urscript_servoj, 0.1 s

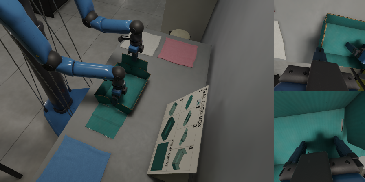R joints -19 10 75 0 -85 19, 469 -84 15, 1 0 -100, -1 -100 0, 93. L joints -12 10 99 -1 -109 8, 482 136 149, 1 1 -100, -7 -100 -1, 2. Torso joints 788. Base. Camera 721 -658 934, -15 58 -80, 94 33 6
servoj([-0.3239, 0.1725, 1.3099, -0.0005, -1.4805, 0.3297]) # right
rq_move(2) # right
servoj([-0.2013, 0.1763, 1.7272, -0.0129, -1.9027, 0.1314]) # left
rq_move(249) # left
set_torso([0.788])
set_base([0.000, 0.000, 0.0000])

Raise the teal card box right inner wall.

servoj([-0.3230, 0.1807, 1.2539, 0.0007, -1.4360, 0.3278]) # right
rq_move(1) # right
servoj([-0.1944, 0.1877, 1.7085, -0.0046, -1.9051, 0.1273]) # left
rq_move(141) # left
set_torso([0.787])
set_base([0.000, 0.000, -0.0002])
